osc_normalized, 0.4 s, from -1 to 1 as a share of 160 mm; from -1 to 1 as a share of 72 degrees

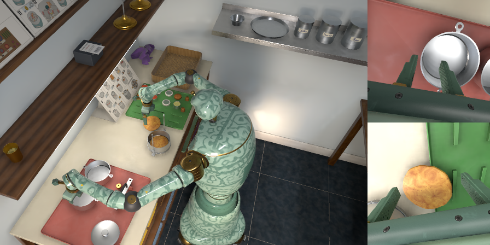R 588 -129 60, 0 0 -100, 30 -95 0, 110. L 590 566 120, 23 4 -97, 13 -99 -1, 40. Base. Camera -196 987 1556, 28 -60 -75, -89 -46 4

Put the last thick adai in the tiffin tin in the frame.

[-0.017, -0.012, -0.004, -0.022, -0.032, -0.213, -1.00, 0.000, 0.000, 0.000, 0.000, 0.000, 0.000, 0.28, 0.000, 0.000, 0.000]
